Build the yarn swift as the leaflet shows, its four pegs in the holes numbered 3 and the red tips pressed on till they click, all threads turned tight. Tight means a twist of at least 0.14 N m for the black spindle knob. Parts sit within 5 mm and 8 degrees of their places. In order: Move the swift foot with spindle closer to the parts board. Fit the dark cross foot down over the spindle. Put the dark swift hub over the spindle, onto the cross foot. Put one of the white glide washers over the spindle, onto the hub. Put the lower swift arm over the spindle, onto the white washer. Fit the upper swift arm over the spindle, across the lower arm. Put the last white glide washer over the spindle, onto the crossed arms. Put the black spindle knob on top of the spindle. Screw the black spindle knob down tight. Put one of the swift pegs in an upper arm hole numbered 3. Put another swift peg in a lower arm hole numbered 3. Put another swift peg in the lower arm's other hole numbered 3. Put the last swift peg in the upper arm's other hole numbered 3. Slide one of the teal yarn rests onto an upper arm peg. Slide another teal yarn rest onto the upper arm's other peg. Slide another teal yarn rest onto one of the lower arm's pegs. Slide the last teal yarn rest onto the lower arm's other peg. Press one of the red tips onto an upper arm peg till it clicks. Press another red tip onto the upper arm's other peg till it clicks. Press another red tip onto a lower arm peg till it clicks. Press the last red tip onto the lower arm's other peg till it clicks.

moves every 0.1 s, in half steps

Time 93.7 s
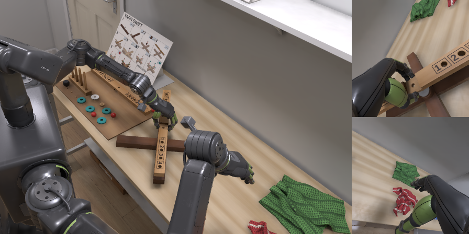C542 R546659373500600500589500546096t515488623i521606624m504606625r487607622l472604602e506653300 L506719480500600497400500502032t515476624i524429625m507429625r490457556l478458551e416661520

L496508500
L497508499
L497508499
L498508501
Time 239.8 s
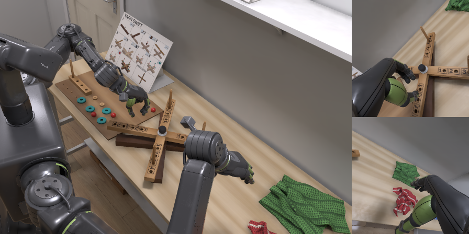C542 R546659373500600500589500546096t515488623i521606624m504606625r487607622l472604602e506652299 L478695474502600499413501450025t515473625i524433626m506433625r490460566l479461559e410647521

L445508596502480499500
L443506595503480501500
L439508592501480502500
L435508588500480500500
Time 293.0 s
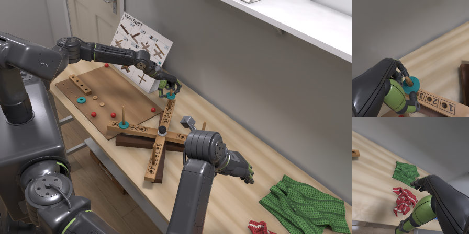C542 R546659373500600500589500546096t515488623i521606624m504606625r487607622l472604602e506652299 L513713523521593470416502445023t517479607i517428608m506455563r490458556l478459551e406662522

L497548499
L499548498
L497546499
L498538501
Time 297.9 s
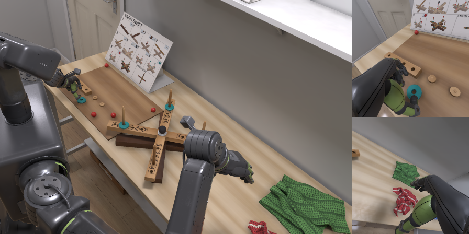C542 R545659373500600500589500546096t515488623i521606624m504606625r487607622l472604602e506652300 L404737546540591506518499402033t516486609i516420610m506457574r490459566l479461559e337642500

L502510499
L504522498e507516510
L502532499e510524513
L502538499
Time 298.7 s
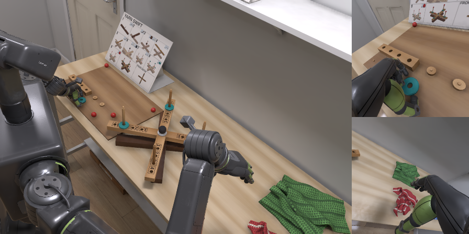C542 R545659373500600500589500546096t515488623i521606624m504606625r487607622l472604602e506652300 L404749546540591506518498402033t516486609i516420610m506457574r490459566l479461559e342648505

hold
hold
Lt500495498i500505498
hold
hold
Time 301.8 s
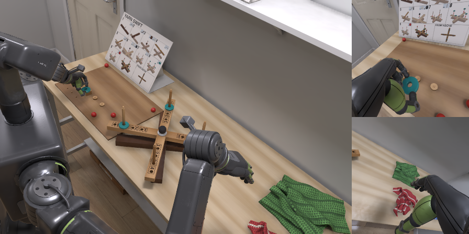C542 R545659373500600500589500546096t515488623i521606624m504606625r487607622l472604602e506652300 L415724537540592500502499400022t517479606i517428607m506455563r490458556l478458551e335639498

L566418461500528500500
L568420462500528500500
L574426459499526498500
L578436455499524498500
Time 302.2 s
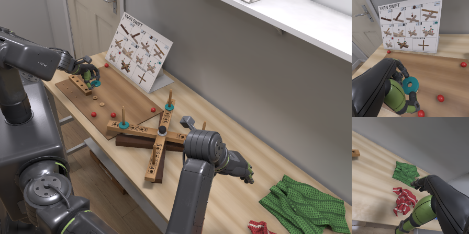C542 R545659373500600500589500546096t515488623i521606624m504606625r487607622l472604602e506652300 L428709530540592493484499401022t517479606i517428607m506455563r490458556l478458551e337634498

L582450449499526498500
L584462443499530498500
L586474438500532500500
L586482434502532499500
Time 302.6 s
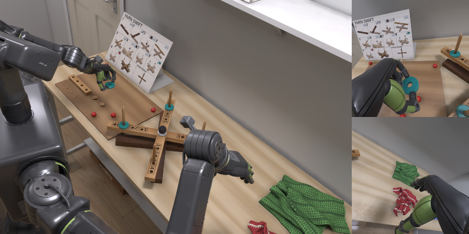C542 R545659373500600500589500546096t515488623i521606624m504606625r487607622l472604602e506652300 L448700516536592484460500408022t517479606i517428607m506455563r490458556l478458551e345639507

L586490429501530497500
L584496424499528498500
L580498421499526498500
L576498416499526498500
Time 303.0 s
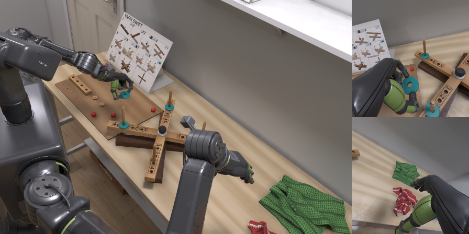C542 R546659373500600500589500546096t515488623i521606624m504606625r487607622l472604602e506652300 L464700501534591477444500417022t517479606i517428607m506455563r490458556l478458551e362653517

L570498413500526500500
L566496410500526500500
L560496406500526500500e610554509
L557498403500526500500e609542502
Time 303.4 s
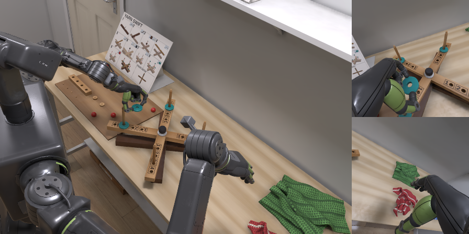C542 R546659373500600500589500546096t515488623i521606624m504606625r487607622l472604602e506652300 L480700479527592471427500432022t517479606i517428607m506455563r490458556l478458551e384667522

L553498400501528497500
L549498402500530500500
L543498398500530500500
L533498394500530500500
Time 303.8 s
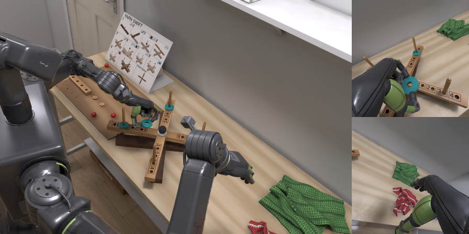C542 R546659373500600500589500546096t515488623i521606624m504606625r487607622l472604602e506652299 L490700458520592466414500450022t517479606i517428607m506455563r490458556l478458551e408674519

L527498397499532498500
L532498408499532498500e578508468
L533498429500526500500
L529496453500518500500
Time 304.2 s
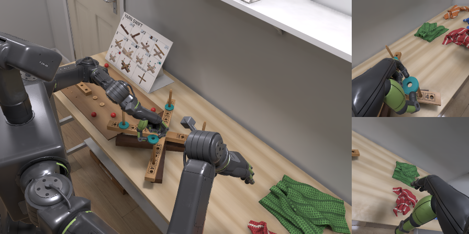C542 R546659372500600500589500546096t515488623i521606624m504606625r487607622l472604602e506652299 L496700441513592463405500467022t517479606i517428607m506455563r490458556l478458551e425677512

L517498475
L505498491499504498500
hold
hold
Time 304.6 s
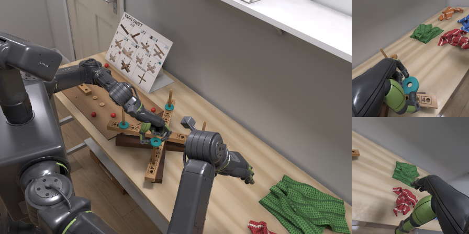C542 R546659372500600500589500546096t515488623i521606624m504606625r487607622l472604602e506652299 L499700438512592462404501472022t517479606i517428607m506455563r490458556l478458551e428677510

hold
hold
hold
L496498502
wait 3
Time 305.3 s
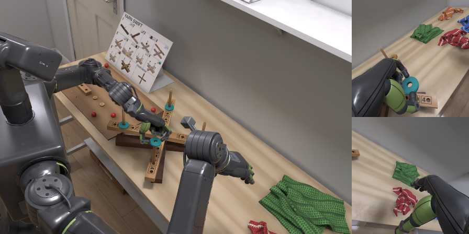C542 R546659372500600500589500546096t515488623i521606624m504606625r487607622l472604602e506652299 L499700438512592462404501472022t517479606i517428607m506455563r490458556l478458551e428678510

L496498502503498501500
L495500503506498499500
L495504503505500497500
L496508502504500498500
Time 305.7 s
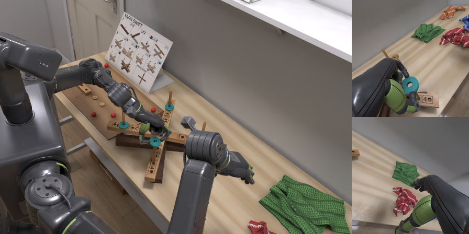C542 R546659372500600500589500546096t515488623i521606624m504606625r487607622l472604602e506652299 L498700438513593465404502471022t517479606i517428607m506455563r490458556l478458551e428677510

L496510502
L498510501
L498510501
L498510501
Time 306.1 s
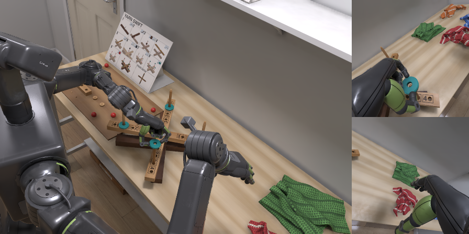C542 R546659372500600500589500546096t515488623i521606624m504606625r487607622l472604602e506652299 L498703438513593466404502471022t517479606i517428607m506455563r490458556l478458551e428679510

L496510502
L496510502
L497508499
L497508499
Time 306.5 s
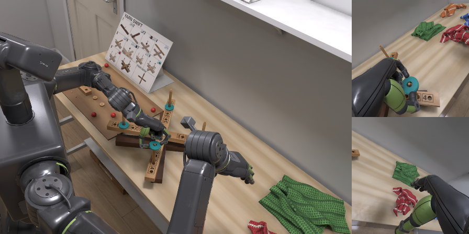C542 R546659372500600500589500546096t515488623i521606624m504606625r487607622l472604602e506652299 L498705438513593466404502471022t517479606i517428607m506455563r490458556l478458551e427680510

L497508499
L496506502
hold
hold
L498498501
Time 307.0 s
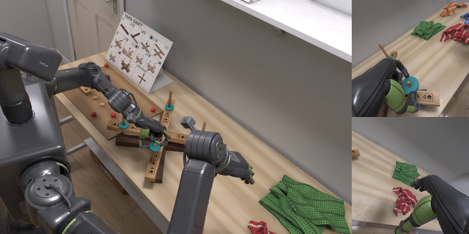C542 R546659372500600500589500546096t515488623i521606624m504606625r487607622l472604602e506652299 L498707438512593466404502471022t517479606i517428607m506455563r490458556l478458551e427681510

L498508501
L498518501
L498530501
L498538501
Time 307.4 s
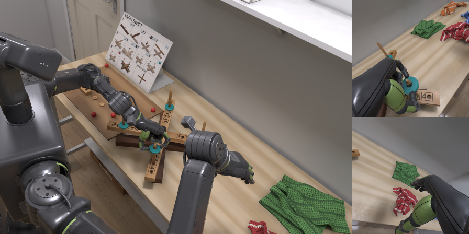C542 R546659372500600500589500546096t515488623i521606624m504606625r487607622l472604602e506652299 L498711438513593466404502471022t517479606i517428607m506455563r490458556l478458551e425683509

L497546499
L496550502
L498550501e486518498
L498546501
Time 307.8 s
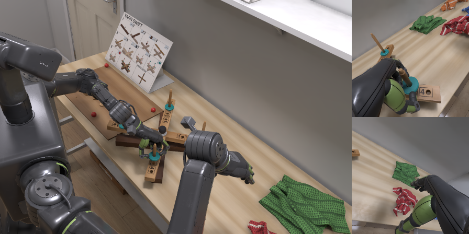C542 R546659372500600500589500546096t515488623i521606624m504606625r487607622l472604602e506652299 L498721438512593465404502471022t517479606i517428607m506455563r490458556l478458551e422688508

L498538501
L496530502
L498520501
L498514501t501497499i500503499r500499500
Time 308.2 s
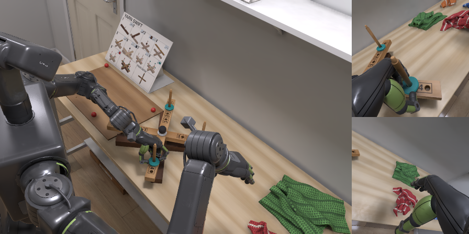C542 R546659372500600500589500546096t515488623i521606624m504606625r487607622l472604602e506652299 L499729438512593465404502471022t517479606i517428607m506455563r490458556l478458551e421691507

Lt500499500i500501500
Lt500501500i500499500r500501500
Lt498503500i500497500r500501500
Lt498505501i499494500
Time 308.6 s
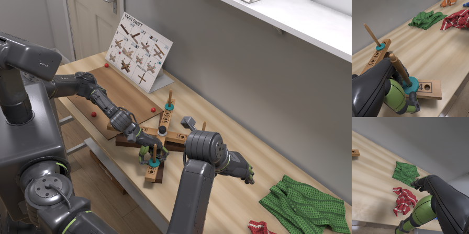C542 R546659372500600500589500546096t515488623i521606624m504606625r487607622l472604602e506652299 L499729438513593465404502471024t517480606i517427607m506455563r490459556l478458551e420692507

Lt499505501
Lm500501504r500501502l500501501
Lm500501506r500501506l501502505
Lm500500507r500501505l500501504
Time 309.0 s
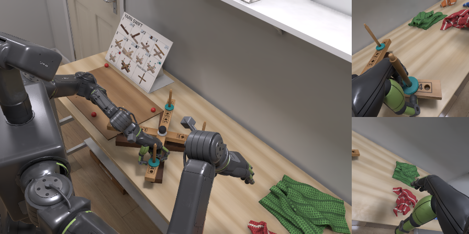C542 R546659372500600500589500546096t515488623i521606624m504606625r487607622l472604602e506652299 L499729438513593465404502471031t516485607i516422607m506456566r490460558l478459552e420692507

Lm500500506l500501503
Lm500500506r500500502l500500502
Lr500500502
Ll501500502
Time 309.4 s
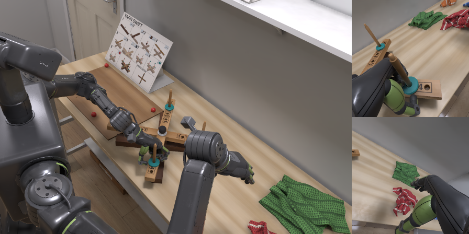C542 R546659372500600500589500546096t515488623i521606624m504606625r487607622l472604602e506652299 L499729438513593465404502471031t516485607i516422607m506456574r490460563l478460556e420692507

L496496502t500501501i500499502r500500502
L493488510r500500502l500500502
L492478521r500500502l500500502
L487466535t500501501r500500502
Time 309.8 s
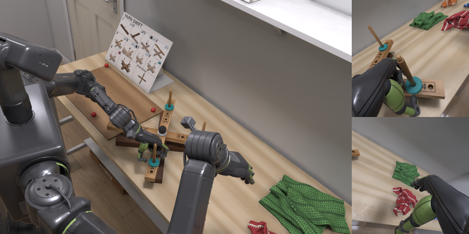C542 R546659372500600500589500546096t515488623i521606624m504606625r487607622l472604602e506652299 L498727440512593465404502471032t516486608i516421609m506456574r490460565l478460558e419690508

L486458542
L486462537l501501501
L488472527
L493484514
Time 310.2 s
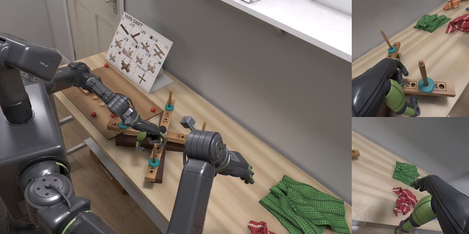C542 R546659373500600500589500546096t515488623i521606624m504606625r487607622l472604602e506652299 L495720448513593465404502471033t516486609i516421609m506456574r490460566l479461560e414684513

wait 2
L498498501
Li499499501
Lt500501503i500496505m500500504
Lt501508511i502488513m499495523
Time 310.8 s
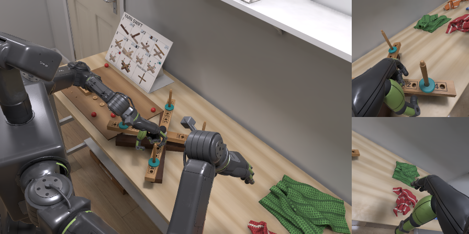C542 R546659373500600500589500546096t515488623i521606624m504606625r487607622l472604602e506652299 L495719448513593465404502471034t516487609i515419611m506456575r490460566l479461560e414684514

Lt501517514i504480514m499473543
Lt499522511i507482510m500448546
Lt500517504i506487502m501444528
Lt500510500i505495500m502464508
